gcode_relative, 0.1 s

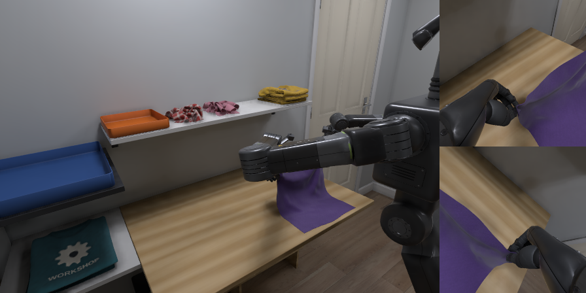R 459 -147 954, -26 8 -96, 95 17 -25, 0, tips 15 42 126, 22 53 126, 4 48 126, -13 47 122, -28 49 109. L 459 153 953, -28 -22 -93, -95 19 24, 0, tips 14 -43 123, 21 -57 125, 4 -52 124, -12 -50 122, -28 -51 109. Base. Camera -276 877 1493, 81 -47 -35, -52 -85 -5

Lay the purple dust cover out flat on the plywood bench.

T1 G91 G1 X9.8 Y0.4 Z-9.7 A0.0 B-0.2 C0.0 S0.0
T2 G91 G1 X9.8 Y0.4 Z-10.0 A0.3 B-0.4 C0.0 S0.0
T2 M100 (thumb) 0.8 -1.9 -1.0
T2 M100 (index) 0.6 1.0 -0.1
